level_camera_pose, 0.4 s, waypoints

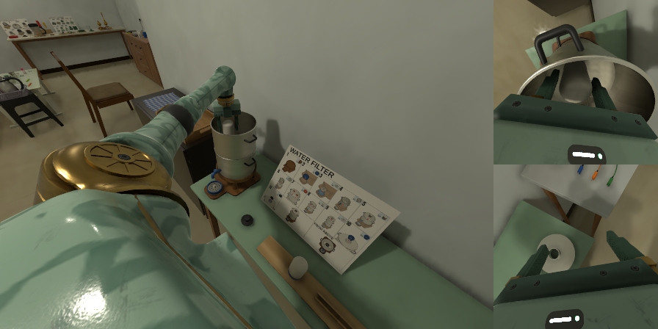R 546 482 -303, 60 80 -8, -12 -1 -99, 110. L -81 441 681, 1 100 1, 98 -1 18, 60. Base. Head 52 44. Camera 730, 0 70 71, 100 0 0
R637621174560580492488499401110 L480610420501600501598499518060 B500500500 E500500

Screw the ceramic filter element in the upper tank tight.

R637620174 L480610420501600501546499589060
